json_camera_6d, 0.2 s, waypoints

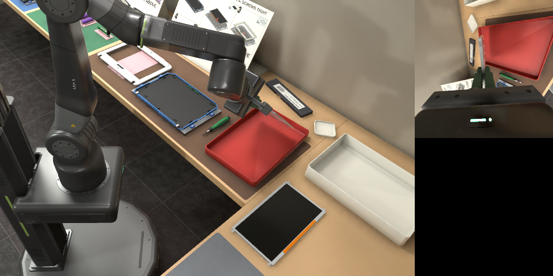R 133 -98 1051, 41 14 90, -52 85 10, 5. Base. Camera 900, 5 -69 -72
{"arm": {"position": [0.133, -0.098, 1.051], "rotation": [0.754, 0.507, -0.417, -0.516, 0.851, 0.101], "gripper": 0.005}, "base": [0.000, 0.000, 0.000]}

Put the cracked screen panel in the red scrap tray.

{"arm": {"position": [0.141, -0.100, 1.053], "rotation": [0.741, 0.516, -0.430, -0.520, 0.846, 0.120], "gripper": 0.000}, "base": [0.000, 0.000, 0.000]}
